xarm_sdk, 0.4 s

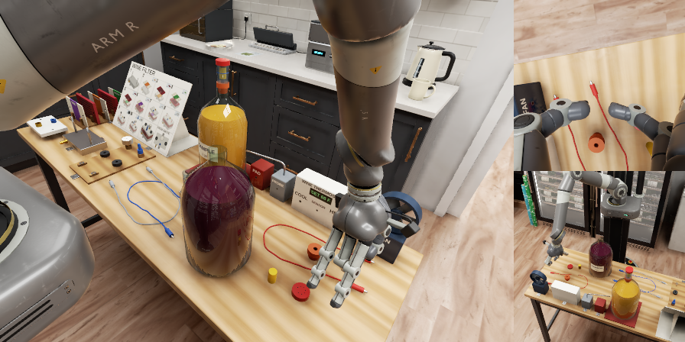R 533 -370 111, 0 -24 -97, -93 35 -8, 24, tips 0 -25 158, 30 122 159, 0 22 160, -30 122 159. Base. Camera 53 -359 610, 72 40 -56, 52 -85 6
arm.set_servo_cartesian([533.2, -369.6, 111.5, -175.0, -13.2, -111.9])
arm.set_gripper_position(134)
arm.move_thumb(0.0, -24.8, 157.6)
arm.move_index(30.3, 122.3, 159.1)
arm.move_middle(0.0, 22.5, 160.1)
arm.move_ring(-30.3, 122.3, 159.2)
base.move(0.0, 0.0, 0.0)

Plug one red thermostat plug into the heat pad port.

arm.set_servo_cartesian([535.6, -369.6, 100.6, -176.1, -13.3, -110.7])
arm.set_gripper_position(135)
arm.move_thumb(0.0, -24.6, 157.6)
arm.move_index(30.3, 125.8, 155.8)
arm.move_middle(0.0, 22.8, 160.2)
arm.move_ring(-30.3, 125.8, 155.9)
base.move(0.1, 0.0, 0.0)
